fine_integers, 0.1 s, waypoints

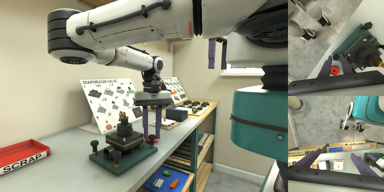R 322 -280 1150, 0 0 -100, 0 100 0, 128. L 405 74 887, 0 -1 -100, 52 86 0, 34. Base. Camera 11 480 1113, 73 -67 -13, -68 -73 0
32158,-27987,114960,2,-31411,-21,12800,40483,7374,88709,8444,30247,-77,3397,0,0,0

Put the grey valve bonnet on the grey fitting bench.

32197,-27956,114957,1,-31411,-21,12800,40473,7359,91918,8386,30262,-84,3397,-6,-3,0
